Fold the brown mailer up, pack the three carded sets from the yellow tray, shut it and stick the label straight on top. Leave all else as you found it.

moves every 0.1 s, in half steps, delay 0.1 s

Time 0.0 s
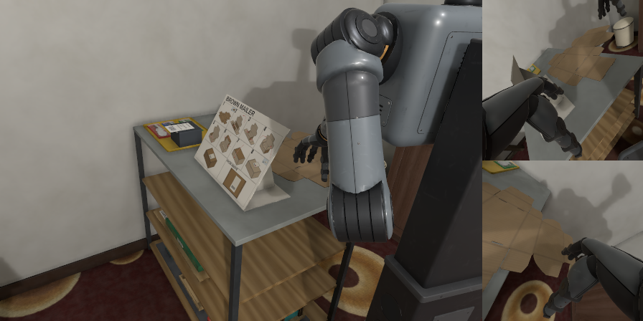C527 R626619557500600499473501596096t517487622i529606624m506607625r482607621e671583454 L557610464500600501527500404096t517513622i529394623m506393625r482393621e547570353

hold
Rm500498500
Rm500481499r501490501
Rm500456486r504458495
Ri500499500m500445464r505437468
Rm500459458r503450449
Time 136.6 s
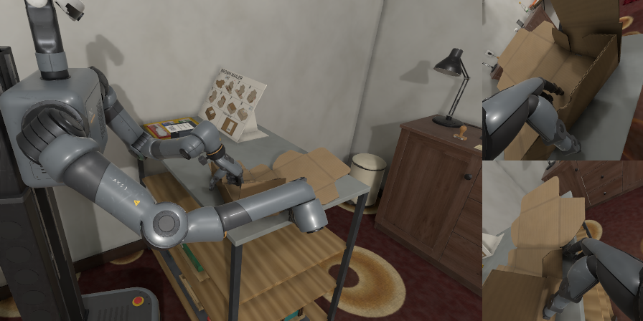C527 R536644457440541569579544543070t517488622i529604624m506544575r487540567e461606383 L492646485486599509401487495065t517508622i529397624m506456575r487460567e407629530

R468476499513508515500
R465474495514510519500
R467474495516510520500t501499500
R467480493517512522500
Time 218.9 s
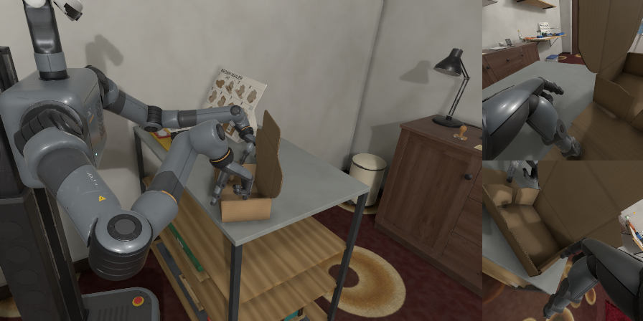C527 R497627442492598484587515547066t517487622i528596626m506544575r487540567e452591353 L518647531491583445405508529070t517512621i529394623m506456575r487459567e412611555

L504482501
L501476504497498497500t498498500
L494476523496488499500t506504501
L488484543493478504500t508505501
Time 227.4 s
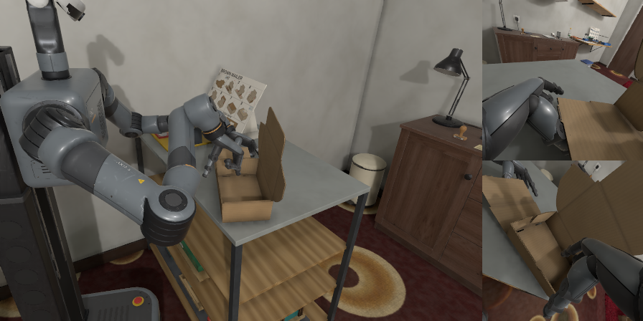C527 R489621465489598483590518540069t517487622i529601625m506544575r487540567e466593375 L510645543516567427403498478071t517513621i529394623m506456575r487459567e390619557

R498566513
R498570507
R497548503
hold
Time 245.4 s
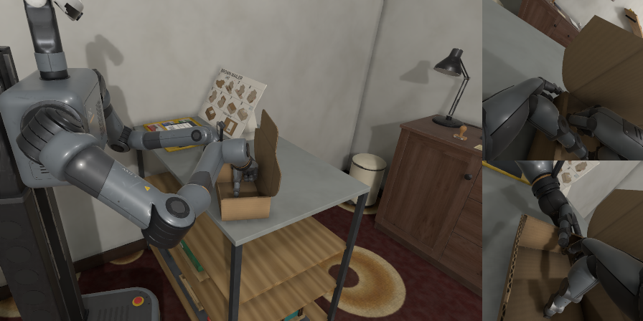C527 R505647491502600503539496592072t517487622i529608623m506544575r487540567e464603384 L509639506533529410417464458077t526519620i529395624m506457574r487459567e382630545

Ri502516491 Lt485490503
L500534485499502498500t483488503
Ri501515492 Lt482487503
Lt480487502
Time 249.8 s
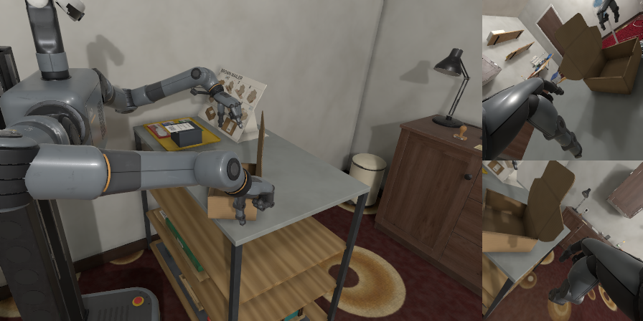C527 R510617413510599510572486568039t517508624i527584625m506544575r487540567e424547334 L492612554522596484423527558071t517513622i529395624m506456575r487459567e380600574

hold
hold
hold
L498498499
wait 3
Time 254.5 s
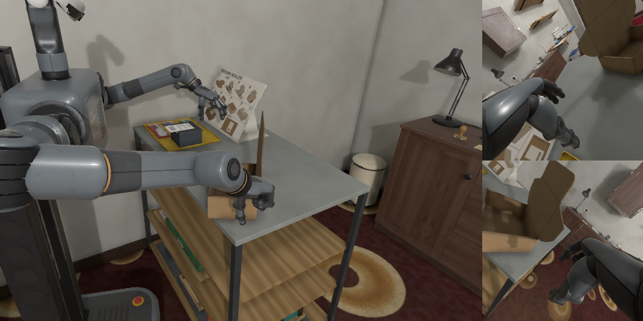C527 R510617413510599510572486568039t517508624i527584625m506544575r487540567e424547334 L467613581518598492403519517077t517502624i528408625m506408625r487459566e353598571

L433504571500466508500t500498499i500501500m500501500
L435504571501466510500t500501500
L435504571501466510500t500496501i500503500m500502500
L435502571502464508500t500498500i500500501m500500499
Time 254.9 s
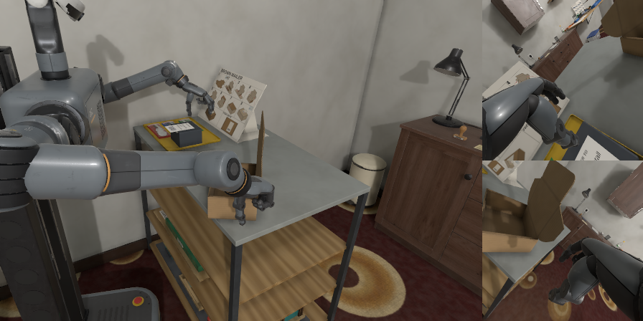C527 R510617413510599510572486568039t517508624i527584625m506544575r487540567e424547334 L452614597513599496401512491074t517500624i528410625m506409625r487459566e344598567

L437504570502464508500t500497500i500501500m500501500
L437508570500466508500t500495500i500503500m500502500r500500498
L439512570500470508500t500491501i500505500m500505500r500500497
L438514568500472508500t500501500i500498500m500499500r500500501
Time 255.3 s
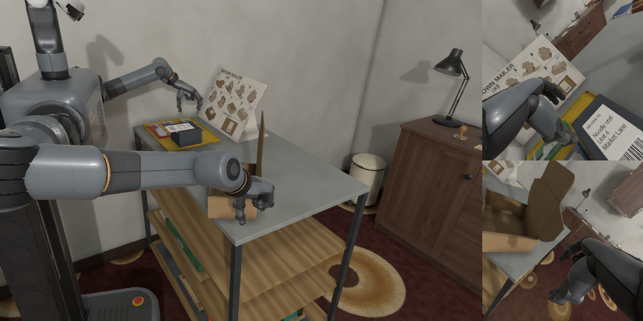C527 R510617413510599510572486568039t517508624i527584625m506544575r487540567e424547334 L438615612508600499406507466065t517494624i527413625m506412624r487459565e338598564

L438520566502474506500m500497500
L440522565502476506500t500505499
L440524565502476506500e488494495
L445524562502478506500e489492497
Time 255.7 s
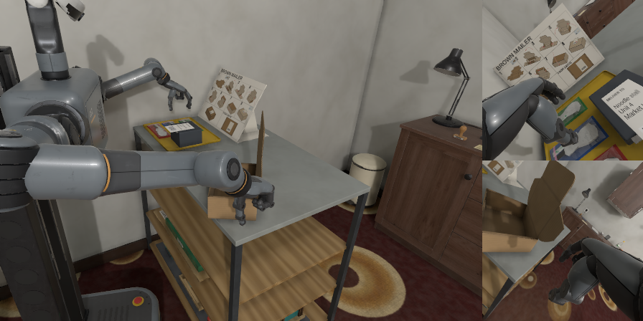C527 R510617413510599510572486568039t517508624i527584625m506544575r487540567e424547334 L425620627504600500414503449071t517497624i528409625m506409624r487459567e335598562

L467516537501486504500
L489504512
L500500500
hold
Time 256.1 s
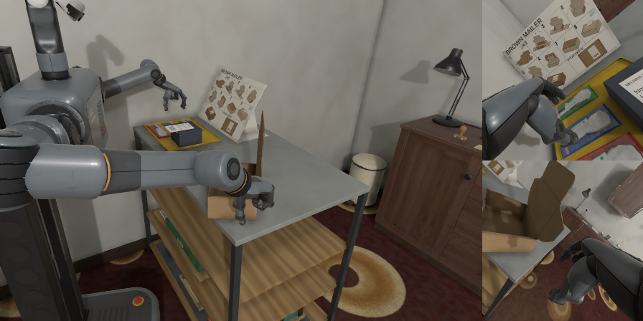C527 R510617413510599510572486568039t517508624i527584625m506544575r487540567e424547334 L420622632502600501418502443072t517498624i528409625m506409624r487459567e334598561

hold
hold
L494546502
L488588501500502500500
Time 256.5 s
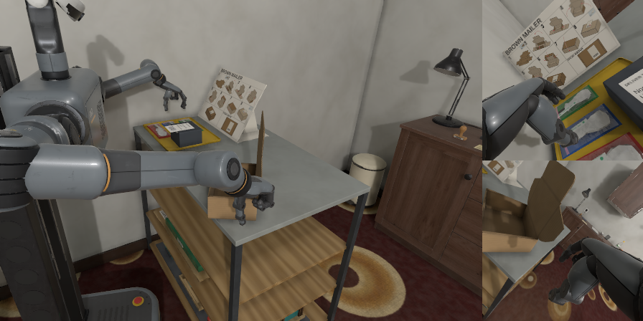C527 R510617413510599510572486568039t517508624i527584625m506544575r487540567e424547334 L420626632502600501418502443072t517498624i528409625m506409624r487459567e334599561

L488594501
L492578502
L498552501
L500528500
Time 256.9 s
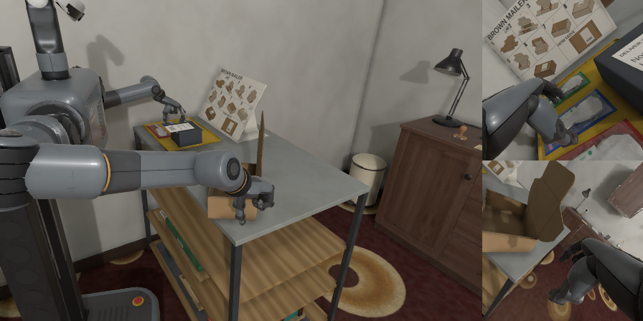C527 R510617414510599510572486568039t517508624i527584625m506544575r487540567e424547334 L418643632502600501417502444072t517498624i528409625m506409624r487459567e333604557

L502512501
L508504506
L515500510
L518500513
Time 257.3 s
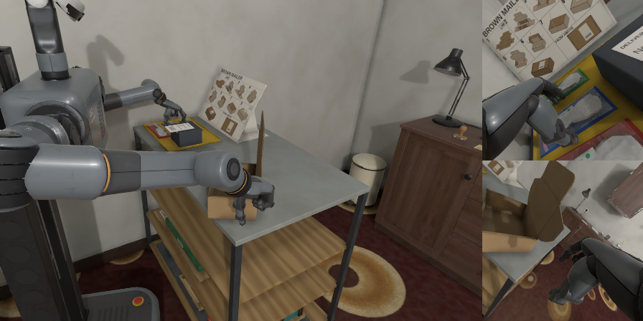C527 R510617413510599510572486568039t517508624i527584625m506544575r487540567e424547334 L420645634502600501417502444072t517498624i528409625m506409624r487459567e335605558

L513500509
hold
L500500500
hold
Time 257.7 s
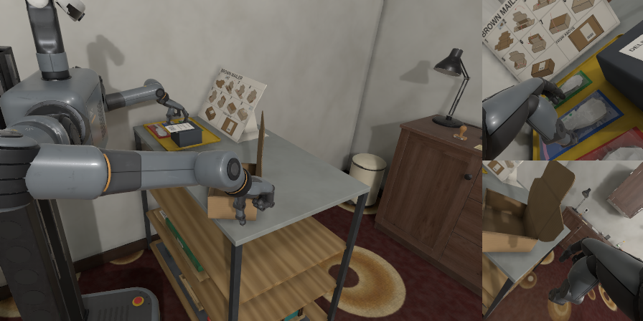C527 R510617413510599510572486568039t517508624i527584625m506544575r487540567e424547334 L422645635502600501417502444072t517498624i528409625m506409624r487459567e337605559

L495504497
L492506494
L492512494
L494516495
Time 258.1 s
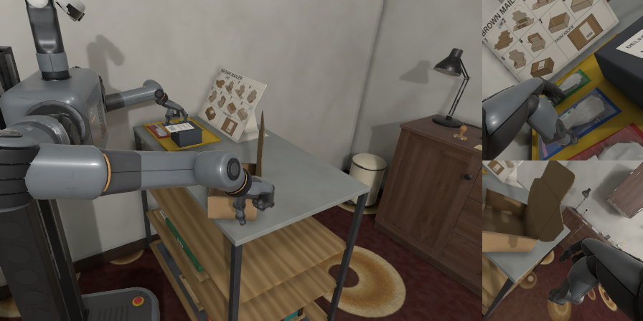C527 R510617413510599510572486568039t517508624i527584625m506544575r487540567e424547334 L421646634502600501417502444072t517498624i528409625m506409624r487459567e336605558

hold
hold
hold
L498510501t500494500i500505500m500506500
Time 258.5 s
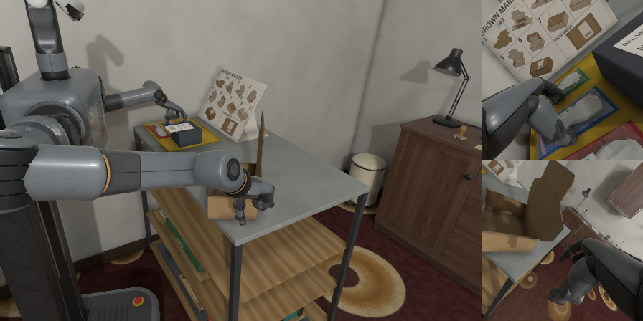C527 R510617413510599510572486568039t517508624i527584625m506544575r487540567e424547334 L420647634502600501417502444072t516498623i528409625m506409624r487459567e336605558

Lt500488500i499510500m500511500
Lt500487500i499511500m500512500
Lt500487500i499511500m500510500
Lt501495500i500505500m500505500
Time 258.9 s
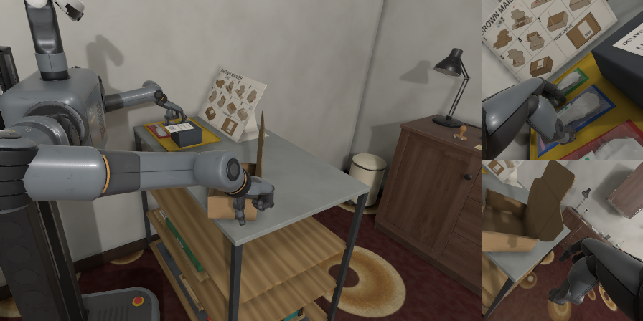C527 R510617413510599510572486568039t517508624i527584625m506544575r487540567e424547334 L420647634501600501417502444052t516490623i527421625m506421625r487459567e336605558

Li500499500m500499500
Lt501495500
hold
Lt501494501
Lt501494500
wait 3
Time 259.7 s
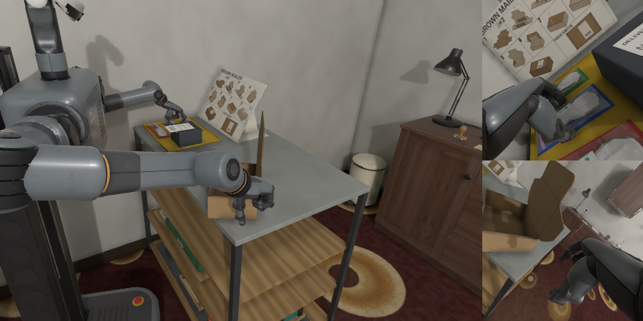C527 R510617413510599510572486568039t517508624i527584625m506544575r487540567e424547334 L420647633502600501417502444053t516489623i527419625m506420625r487459567e336605558

hold
Lt500494500
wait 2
Lt501499500
Lt501495500i500502500m500502500r500500499
Lt501492500i500504500m500504500r500500497
Lm500503499
Lm500503499r500500497
Lr500500497
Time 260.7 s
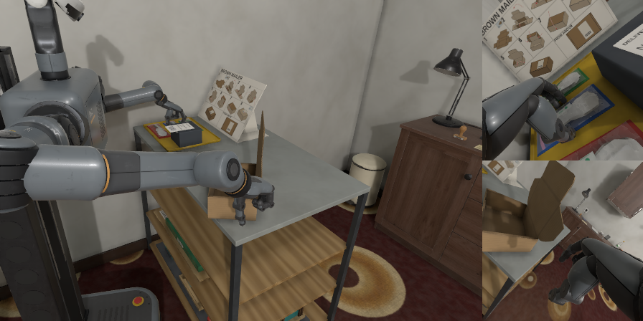C527 R510617413510599510572486568039t517508624i527584625m506544575r487540567e424547334 L420647634502600501417502444051t516489623i527420625m506421624r487459564e336605558

Lt501491500r500500497
Li500503499r500500497
L501500502
L501484502
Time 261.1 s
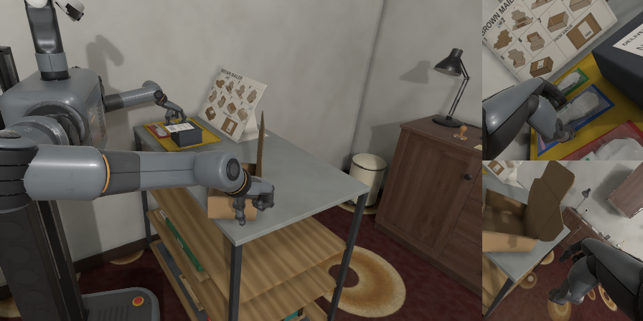C527 R510617413510599510572486568039t517508624i527584625m506544575r487540567e424547334 L420646634502600501417502444048t516486624i526422624m506422624r487459560e336605558

L501456502t501492499i500503500m500503500r500499499
L500422500t500493499i500504500m500505500r500499498
L501404498t500495499i500504500
L501404498t500503501i500500501m500500501r500501508
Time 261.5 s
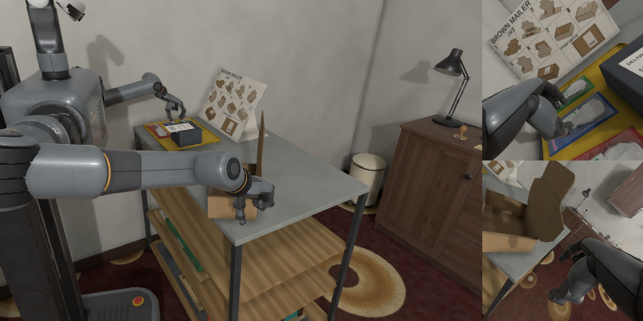C527 R510617413510599510572486568039t517508624i527584625m506544575r487540567e424547334 L420632634502600501417502444034t517477623i526426624m506427624r487458558e335601560

L502440499t500505501r500502507
Li500499500r500501506
Lr500500502
hold
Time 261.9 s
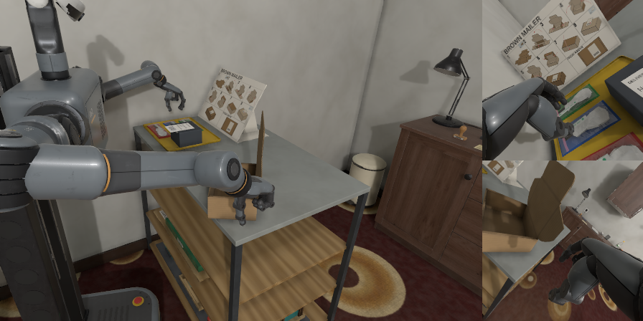C527 R510617413510599510572486568039t517508624i527584625m506544575r487540567e424547334 L420624634502600501417502444039t517481624i526425625m506425625r487460566e335599562

Lr500500501
L498500499t500503500i500496500m500496500
L494506500501498502500t500509500i501491500m500491500
L492510500t500514500i501486500m500486500
L496506499498498501500t500513500i501488500m500488500
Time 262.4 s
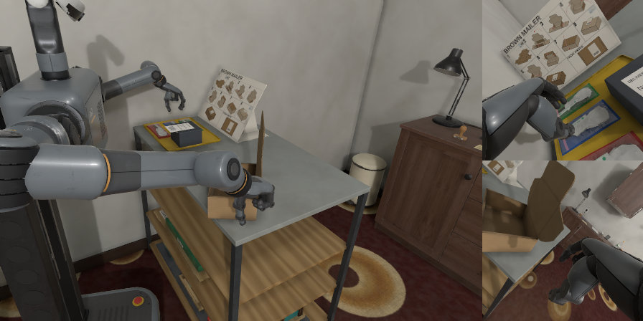C527 R510617413510599510572486568039t517508624i527584625m506544575r487540567e424547334 L419625634501600501418501443051t517487624i527419625m506419625r487460567e334599561

hold
L500500500
hold
L500514500
